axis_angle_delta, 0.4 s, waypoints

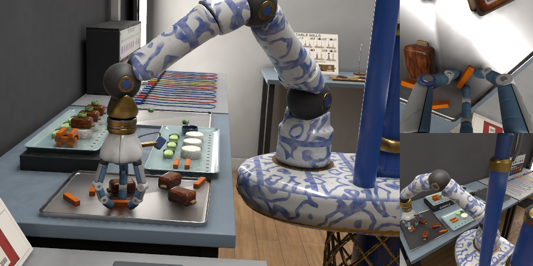R 485 303 20, 0 0 -100, -8 100 0, 34, tips 0 -25 147, 22 12 146, -21 13 146. Base. Camera 305 1345 450, 2 -97 -26, -100 -3 5

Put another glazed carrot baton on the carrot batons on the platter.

position: 0.0 0.0 0.0; rotation: 0.45 -0.89 -0.02 0.1; gripper: 2.3; thumb: 0.0 0.6 0.0; index: -0.4 -0.2 0.0; middle: 0.4 -0.2 0.0
base: 0.0 0.0 0.0
